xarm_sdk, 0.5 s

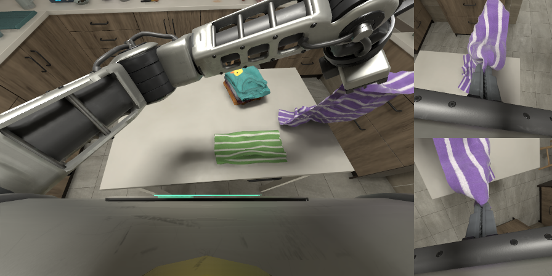R 371 -522 1136, 32 13 -94, 94 5 33, 2. L 359 -323 1131, 21 -74 -64, -96 -6 -26, 3. Base. Head 0 62. Camera 104 0 1333, 47 0 -88, 0 -100 0
right.set_servo_cartesian([370.7, -522.2, 1135.9, 160.4, -6.3, 95.4])
right.set_gripper_position(14)
left.set_servo_cartesian([358.5, -322.6, 1130.8, -158.0, -46.5, -103.0])
left.set_gripper_position(20)
base.move(0.0, 0.0, 0.0)
head.move(-0.1, 62.0)

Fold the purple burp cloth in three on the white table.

right.set_servo_cartesian([377.0, -525.3, 1213.0, 152.5, -7.4, 97.0])
right.set_gripper_position(0)
left.set_servo_cartesian([364.1, -320.6, 1208.9, -147.0, -42.8, -110.8])
left.set_gripper_position(7)
base.move(0.1, 0.0, 0.0)
